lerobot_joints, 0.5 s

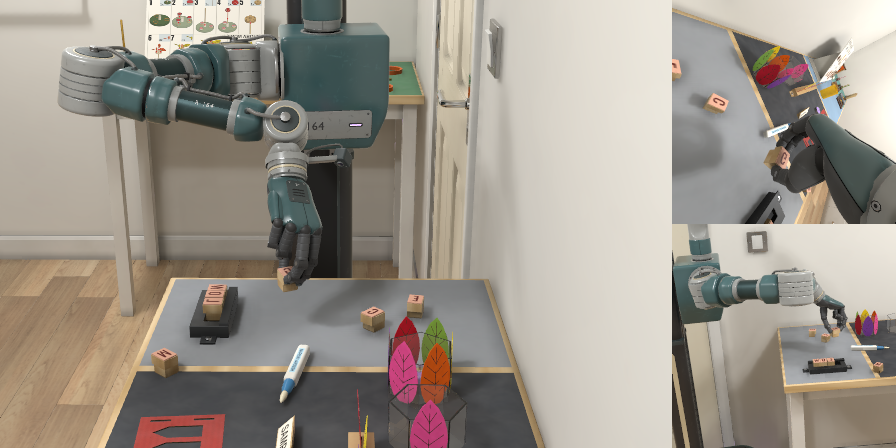R joints 101 44 -106 124 51 -74 63, 511 -91 105, 9 -27 -96, 94 34 -1, 25, tips 15 27 124, 24 67 125, 6 66 125, -10 43 56, -22 42 51. Torso joints 620. Base. Camera 1804 -141 676, -93 9 -36, 9 100 0
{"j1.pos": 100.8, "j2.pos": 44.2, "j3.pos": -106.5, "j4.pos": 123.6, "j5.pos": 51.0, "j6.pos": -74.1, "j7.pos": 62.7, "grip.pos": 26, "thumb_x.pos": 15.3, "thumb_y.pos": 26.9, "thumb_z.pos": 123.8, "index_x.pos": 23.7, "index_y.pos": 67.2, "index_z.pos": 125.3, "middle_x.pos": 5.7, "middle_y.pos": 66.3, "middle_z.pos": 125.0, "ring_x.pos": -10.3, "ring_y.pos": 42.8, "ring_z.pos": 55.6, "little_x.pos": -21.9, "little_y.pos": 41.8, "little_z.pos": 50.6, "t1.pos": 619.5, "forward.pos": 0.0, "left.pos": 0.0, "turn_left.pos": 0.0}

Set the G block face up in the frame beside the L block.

{"j1.pos": 99.4, "j2.pos": 39.6, "j3.pos": -104.9, "j4.pos": 119.1, "j5.pos": 56.6, "j6.pos": -97.3, "j7.pos": 89.9, "grip.pos": 11, "thumb_x.pos": 17.0, "thumb_y.pos": 45.4, "thumb_z.pos": 118.3, "index_x.pos": 22.6, "index_y.pos": 57.9, "index_z.pos": 123.1, "middle_x.pos": 6.2, "middle_y.pos": 57.9, "middle_z.pos": 121.7, "ring_x.pos": -10.5, "ring_y.pos": 43.2, "ring_z.pos": 55.4, "little_x.pos": -21.4, "little_y.pos": 41.7, "little_z.pos": 50.6, "t1.pos": 618.7, "forward.pos": -0.2, "left.pos": 0.0, "turn_left.pos": 0.0}
